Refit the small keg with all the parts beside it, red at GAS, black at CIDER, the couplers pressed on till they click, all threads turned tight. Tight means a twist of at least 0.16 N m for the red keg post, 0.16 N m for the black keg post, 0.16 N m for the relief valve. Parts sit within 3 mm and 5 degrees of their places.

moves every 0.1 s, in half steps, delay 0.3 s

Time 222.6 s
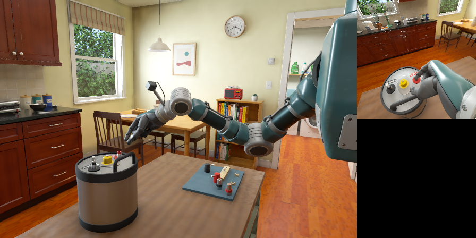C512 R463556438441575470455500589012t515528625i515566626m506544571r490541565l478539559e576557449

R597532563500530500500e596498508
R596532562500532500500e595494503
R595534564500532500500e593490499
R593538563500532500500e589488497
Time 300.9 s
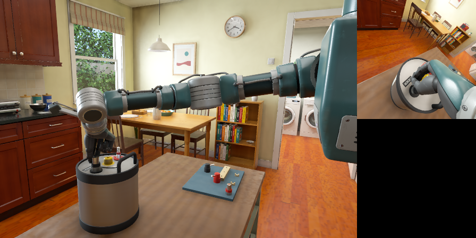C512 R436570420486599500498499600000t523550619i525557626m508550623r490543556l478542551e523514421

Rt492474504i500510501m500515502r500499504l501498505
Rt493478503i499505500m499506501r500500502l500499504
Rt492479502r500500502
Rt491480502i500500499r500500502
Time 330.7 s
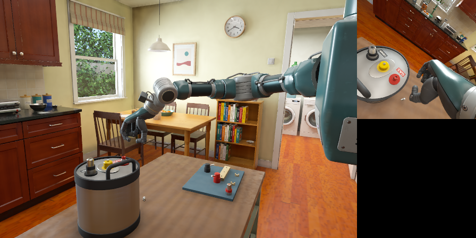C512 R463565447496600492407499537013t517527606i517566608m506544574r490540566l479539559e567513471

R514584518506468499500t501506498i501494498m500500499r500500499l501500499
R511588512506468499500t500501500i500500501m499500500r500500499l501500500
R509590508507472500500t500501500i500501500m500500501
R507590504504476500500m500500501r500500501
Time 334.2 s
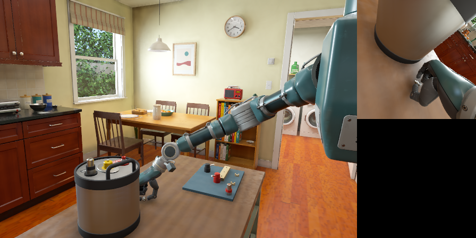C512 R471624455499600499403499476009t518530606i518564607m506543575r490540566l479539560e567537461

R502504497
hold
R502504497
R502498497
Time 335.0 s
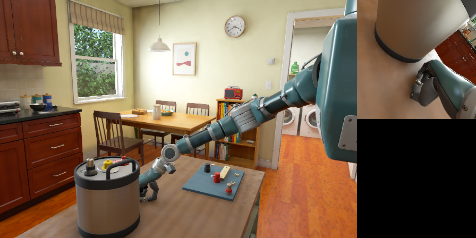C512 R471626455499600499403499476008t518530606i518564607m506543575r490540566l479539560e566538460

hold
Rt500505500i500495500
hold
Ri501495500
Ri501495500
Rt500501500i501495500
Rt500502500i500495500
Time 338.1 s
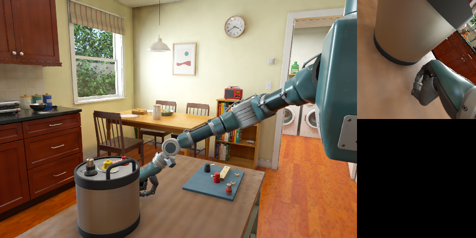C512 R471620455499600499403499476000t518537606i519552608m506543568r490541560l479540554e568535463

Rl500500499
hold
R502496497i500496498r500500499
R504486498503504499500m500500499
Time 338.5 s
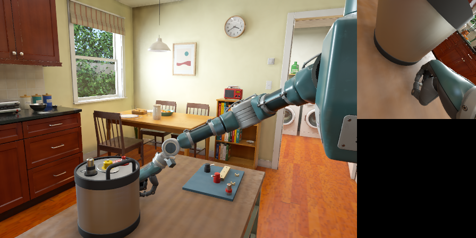C512 R471620455499600499403499476000t518538606i520552608m506544567r490541560l479540554e568535463

R508476498503510499500r500500499
R518474497500522500500l501501499
R533482497498534499500i501496497m500500499
R538486495498544499500t500504499r500501499e548510513
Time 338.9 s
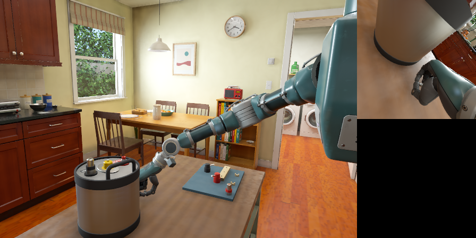C512 R471619455500600500403500477000t518538606i519552608m506544566r490542559l478540553e568534463

R540490497500552500500t500504498i501495496m500500498r500501498l500500499e552532504
R537492502502556501500t500505498
R532492501502556501500i501494496l500500499
R531494500500556500500m500501499
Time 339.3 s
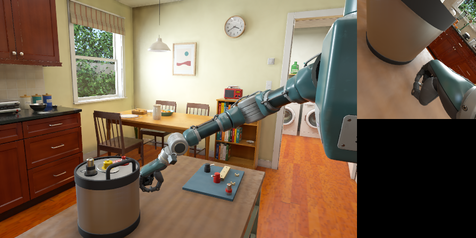C512 R477615455500600500400500501000t518538606i519552608m507544565r490542558l479541553e576532467

R531496500500556500500
R531498500500556500500
R531498500500554500500
R529498499500554500500e497518486
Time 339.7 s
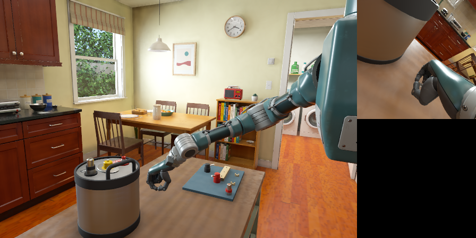C512 R484613455500600500409500541000t518538606i519552608m507545563r490543557l478541551e584539466

R530500497500554500500e491518485
R529502499500554500500e490520482
R529502499501554498500e488522481
R530500497501554498500e487522480
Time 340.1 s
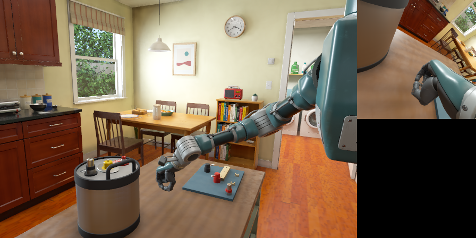C512 R491613456499600500434499575000t518538606i519552608m507545563r490543557l478541551e585544464

R532502498500554500500e488522481
R533504500500554500500e486514484
R535506501501554498500e483510485
R535506501501554498500e487514483
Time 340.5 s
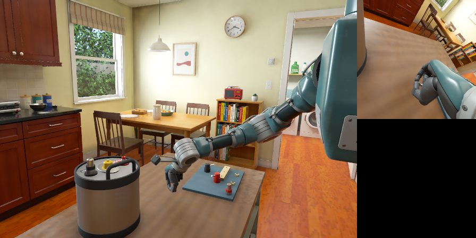C512 R497613456499600501469499595000t518538606i519552608m507545563r490543557l478541551e583549460

R538508500500554500500e494520482
R538512500500548500500e499518483
R535514501500538500500
R529520499500526500500
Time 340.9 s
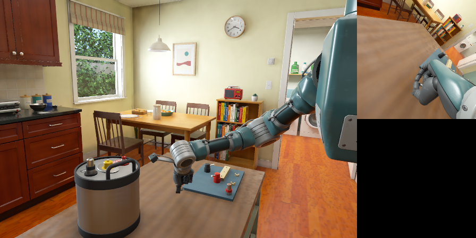C512 R505614457500600501510499599000t518538606i519552608m507545563r490543557l478541551e580552456

R524524499501514498500
R514524500501506498500
R506522499
R501514498
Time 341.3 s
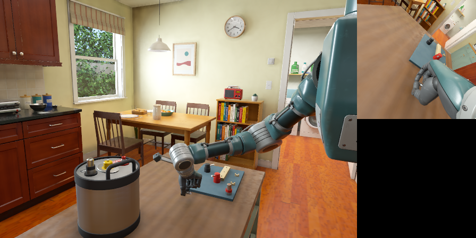C512 R512618457500600501539499592000t518538606i519552608m507545563r490543557l478541551e582556453

hold
hold
hold
hold
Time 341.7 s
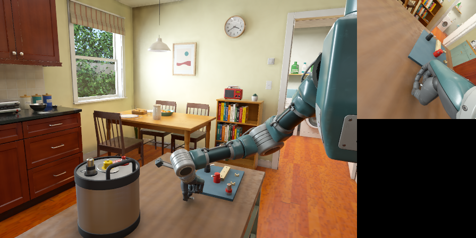C512 R514623458500600502541498591000t518538606i519552608m507545563r490543557l478541551e582557451

hold
hold
hold
R499500497
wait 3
R501500498
R501506498
R501508498
R500508496
R500506496
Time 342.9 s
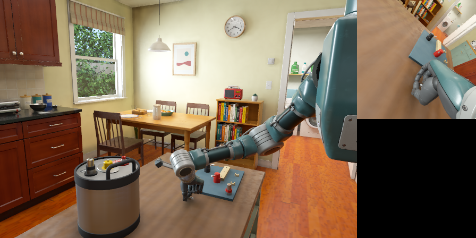C512 R514623458500600502541498591000t518538606i519552608m507545563r490543557l478541551e582557451

R501504498
R501502498
R501504498
R501504498
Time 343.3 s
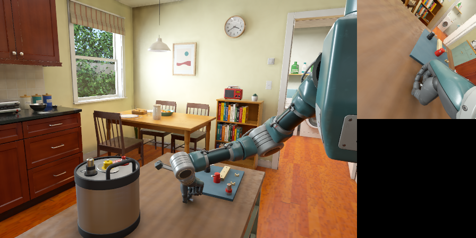C512 R514625457500600502541498591000t518538606i519552608m507545563r490543557l478541551e582558451

R501498498t500502500i501495496
Rm500499501r500500501
Rm500499502l501500501
hold
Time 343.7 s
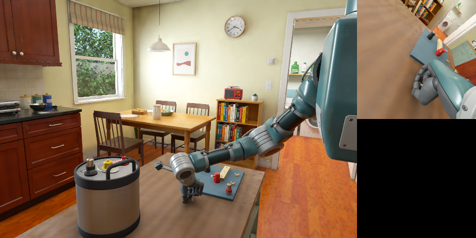C512 R514625458500600502541498591000t518538606i519552608m507545563r490543557l478541551e582558450

Rm500500502r500499501l501499502
hold
Rt500501500i501497498
Rt500501500i500499500m500500499r500501499l500501499
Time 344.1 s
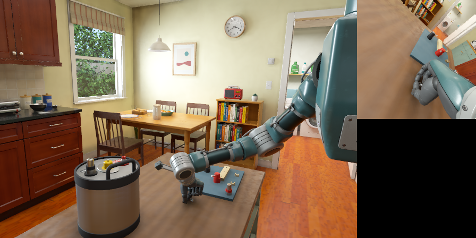C512 R514625458500600502541498591000t518538606i519552608m507544564r490543557l479541552e582558451

Rt500499500i500501500l500501499
R501498498500498500500t500498500i500502500
Rt500497500i500503500
R502500497500498500500t500497500i499504500m500500501
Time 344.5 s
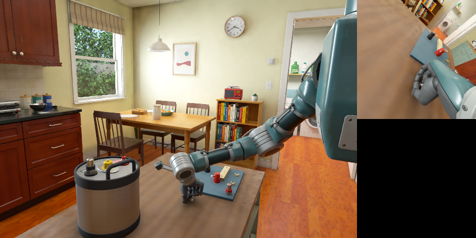C512 R514625458500600502541498591000t518538606i519552608m507544565r490542558l479541553e582558451

R502494497t500492500i499510499m500499504r500498503l500500502
R501478498500502500500t500494500m500500506r500498504
R499464497i499507500m500499506r500500504l501497504
R499460497m500500505r500500504l501498503
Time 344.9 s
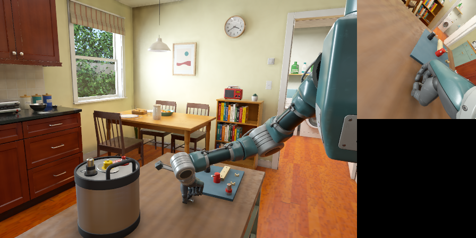C512 R514625458500600501540499592000t517535606i519555608m507544564r490543557l478541552e582558451

R501460498m500500504l500500503
R501462498l500500503
R502468497r500500502l500500502
R500482496
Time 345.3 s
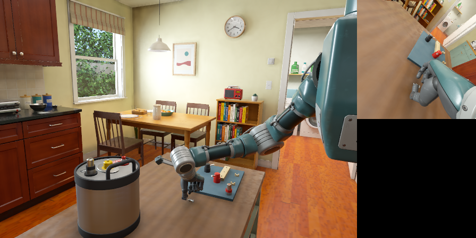C512 R514619458500600501541499591009t517530606i518564608m507543571r490541562l479539556e583556452

Rl500500501
Rr500499501
hold
hold
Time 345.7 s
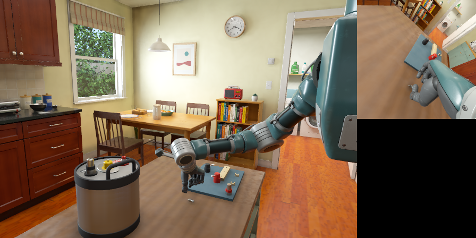C512 R514613458500600501541499591010t518530606i518565608m507544574r490541565l479539559e583555454

Rt500500501i500500501
Rt500496507i498507509
Rt500482517i497521517
Rt500468517i498534514
Rt500465510i500529507
Rt499476502i501518500
Rt498488498i501508498
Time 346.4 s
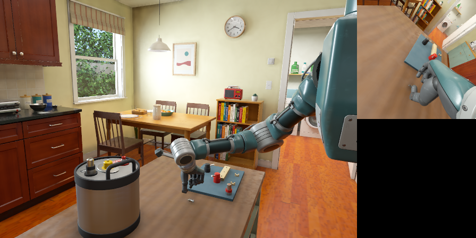C512 R514613458500600501541499591019t518524614i515573618m507544574r490540566l478539559e583555454

Rt498496499
R501498498
hold
R501498498500498500500t499506501i499496500
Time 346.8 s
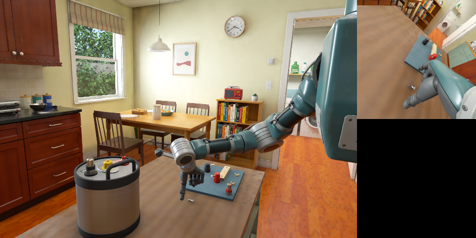C512 R514613458500600501541499591070t517489624i515604624m507544574r490540566l478539559e583555454

R501498498499488502500t499511501i499491500
R501498498499476502500t500513501i500490500
R501496498500464500500t500512500i500494499e523480524
R502494497500452500500t500512500i500493499
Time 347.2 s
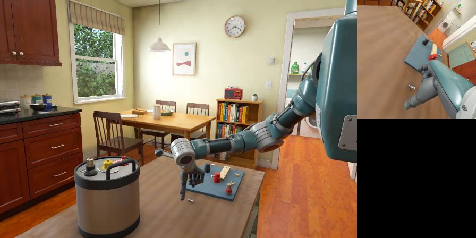C512 R514613458500600501539499592064t515492624i515598626m507544574r490540566l478539559e583555454

R502494497500444500500t500512500i500489500
R502496497500440500500t500512500i500489500
R502496497500440500500t500511500i500488500
R504496498500440500500t500509500i500488500e541462533
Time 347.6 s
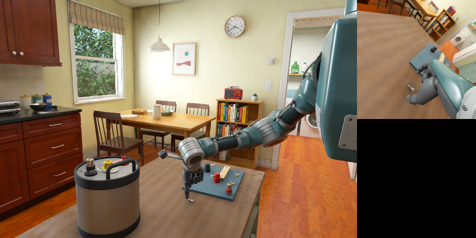C512 R514612458500600500510500600043t515507624i515587625m507544574r490540566l478539559e588551458

R504496498500440500500t500509500i500488500
R502494497501440498500t500508500i500494500
R504496493505440496500t500503500i500496500
R503496492507442493500t500504500
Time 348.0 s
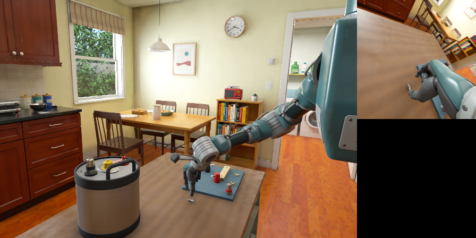C512 R514612457500600500464500593023t515520625i515572626m507544574r490540566l478539559e597545465

R503496492511442490500t500503499i500494499
R501496494514444490500t500502500i500499500e509468515
R504498493519444488500
R504500490524446489500
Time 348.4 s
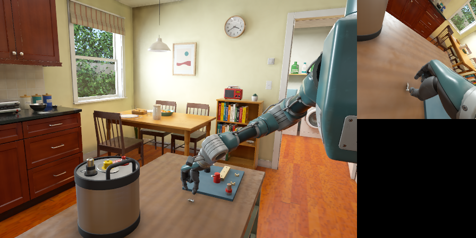C512 R515611457504600505427500569014t515526625i515567626m507544574r490540566l478539559e604538469

R505500489525448490500
R506500490526448493500
R508502491529448495500
R508502491532448498500
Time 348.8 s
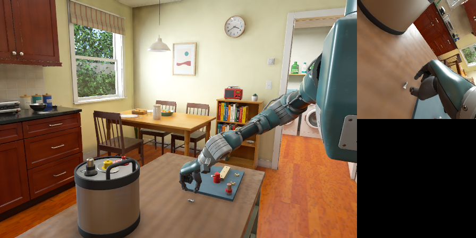C512 R516611456507597523406499533013t515527625i515566626m507544574r490540566l478539559e605533472

R508502491531448500500
R511506490528448504500
R510508492528448508500e523484505
R510510495527448510500
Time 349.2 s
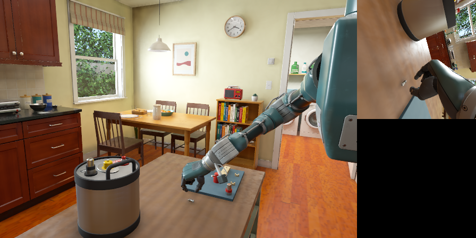C512 R517611456497589545400500493013t515527625i515566626m507544574r490540566l478539559e607531472

R509510496526446511500
R511512497522446514500
R510510499518446513500
R510510499513450510500
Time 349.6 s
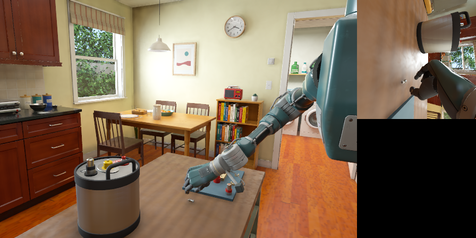C512 R517612455471578556411500455013t515527625i515566626m507544574r490540566l478539559e611528473

R506506499507466507500
R504504498504480505500e529522483
R497500493502484504500
R500500496501486503500
